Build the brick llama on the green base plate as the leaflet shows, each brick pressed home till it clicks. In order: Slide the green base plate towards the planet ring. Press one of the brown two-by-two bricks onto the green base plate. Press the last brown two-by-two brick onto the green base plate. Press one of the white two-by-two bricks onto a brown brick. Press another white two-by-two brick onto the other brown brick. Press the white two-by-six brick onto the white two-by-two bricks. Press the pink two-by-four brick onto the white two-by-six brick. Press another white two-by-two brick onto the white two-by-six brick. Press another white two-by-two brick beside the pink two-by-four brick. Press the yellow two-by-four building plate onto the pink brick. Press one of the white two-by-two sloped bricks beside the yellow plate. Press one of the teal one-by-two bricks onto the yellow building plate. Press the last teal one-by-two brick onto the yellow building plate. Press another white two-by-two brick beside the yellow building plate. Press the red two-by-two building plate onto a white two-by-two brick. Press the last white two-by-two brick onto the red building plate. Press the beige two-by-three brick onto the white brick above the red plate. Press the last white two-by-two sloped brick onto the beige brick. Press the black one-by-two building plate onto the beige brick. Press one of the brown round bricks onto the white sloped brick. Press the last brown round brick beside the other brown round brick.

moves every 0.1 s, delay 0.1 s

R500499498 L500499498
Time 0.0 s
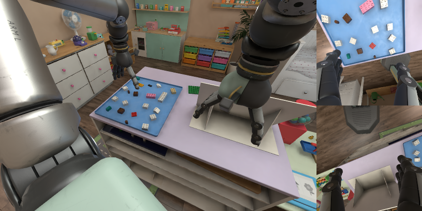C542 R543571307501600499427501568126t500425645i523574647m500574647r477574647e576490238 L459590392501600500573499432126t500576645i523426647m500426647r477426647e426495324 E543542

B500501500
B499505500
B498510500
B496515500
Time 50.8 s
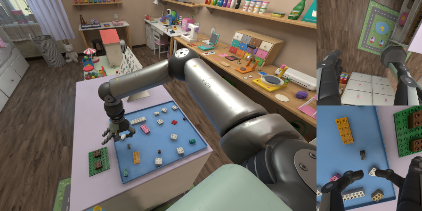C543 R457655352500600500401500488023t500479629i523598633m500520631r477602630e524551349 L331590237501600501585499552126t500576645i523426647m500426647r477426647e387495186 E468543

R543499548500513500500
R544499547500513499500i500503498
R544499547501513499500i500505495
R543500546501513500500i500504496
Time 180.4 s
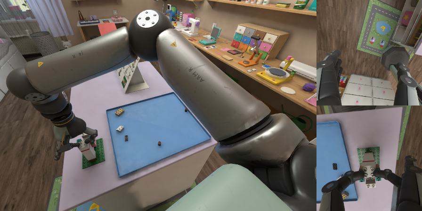C543 R424621318500600500408500461017t500481628i523587641m500516630r477587641e495525328 L331590237501600501585499552126t500576645i523426647m500426647r477426647e387495187 E468543

R502497500m500501500
R502494499t500499500m500502500
R502490500t500498500
R503488505i500505497m500503500r500505496
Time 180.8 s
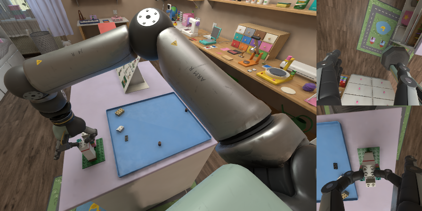C543 R424619318500600500408500461019t500480628i523587641m500517630r477587641e495525328 L331590237501600501585499552126t500576645i523426647m500426647r477426647e388495186 E468543

R505488514500503500500i500508494r500508494
R508492529500508500500r500509494
R511497541500513500500i500508494r500511491
R514504550500519500500t500500501i500509493r500509493
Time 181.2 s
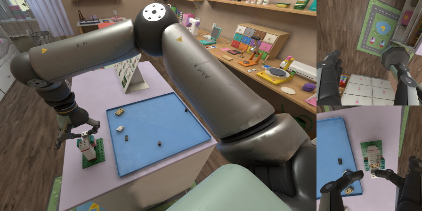C543 R427615330500600500404500472023t500479628i523595636m500519630r477596635e499523330 L331590237501600501585499552126t500576645i523426647m500426647r477426647e388495187 E468543

R515510554500522500500i500507494e509511511
R514516554500524500500i500504496
R513520551500525500500i500502498r500501499
R514523551501525500500i500504496
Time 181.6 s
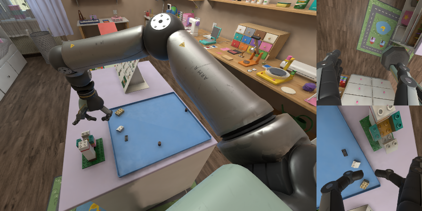C543 R432621350500600499400500503023t500479629i523599632m500519630r477602630e502527334 L331590237501600501585499552126t500576645i523426647m500426647r477426647e388495186 E468543

R514524551501524500500i500504496
R514524550500523500500
R513524549500522500500r500502498
R512524546501519500500
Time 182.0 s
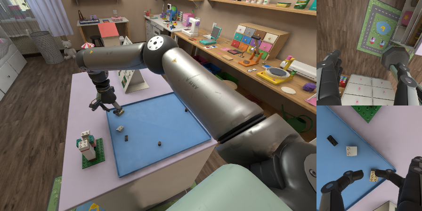C543 R437632373501600499408501539023t500479629i523599633m500519630r477601631e501539337 L331590237501600501585499552126t500576645i523426647m500426647r477426647e388495186 E468543

R511523539501515500500e474535486
R508520526501508501500i500504496e480531489
R504515514502502501500e488524491
R503509505e493514495
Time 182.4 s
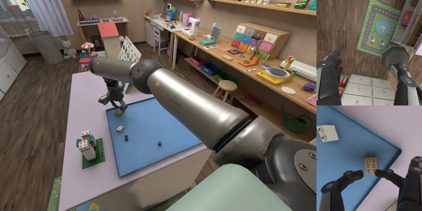C543 R441643389500600500416500555023t500479629i523598633m500519630r477601631e491555332 L331590237501600501585499552126t500576645i523426647m500426647r477426647e388495186 E468543

R502502500e496506497
Ri500504496e498502499
R502499498500500500500
hold
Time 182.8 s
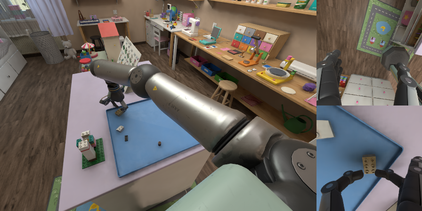C543 R441643389500600500416500555023t500479629i523598633m500519630r477601631e490556332 L331590237501600501585499552126t500576645i523426647m500426647r477426647e388495186 E468543

hold
Ri500504496
Ri500506494
R503499498
R504499497
Ri500504496
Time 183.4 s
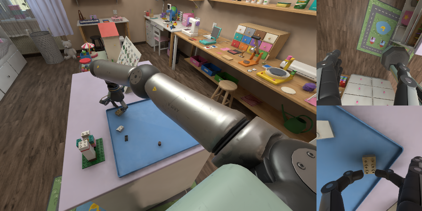C543 R441643389500600500416500555023t500479629i523599632m500519630r477601631e491556332 L331590237501600501585499552126t500576645i523426647m500426647r477426647e388495186 E468543

hold
hold
R501501500
R500502501
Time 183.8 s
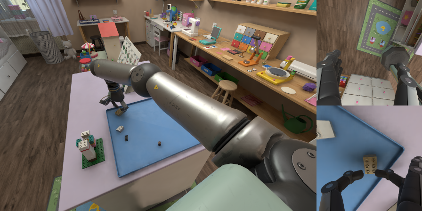C543 R441643389500600500416500555023t500479629i523599633m500519630r477601631e491556332 L331590237501600501585499552126t500576645i523426647m500426647r477426647e388495186 E468543

R501502500i500504496
R502502499
R502504499
R502506498
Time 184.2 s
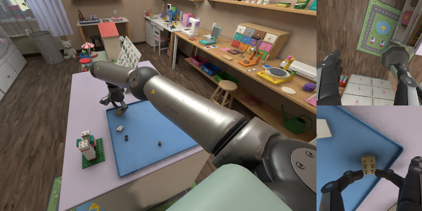C543 R441644390500600500416500555023t500479629i523598633m500519630r477601631e489558331 L331590237501600501585499552126t500576645i523426647m500426647r477426647e388495186 E468543

Ri500504496
hold
hold
R503499499t500502500m500499500r500502498
R503500499t500505500m500495500
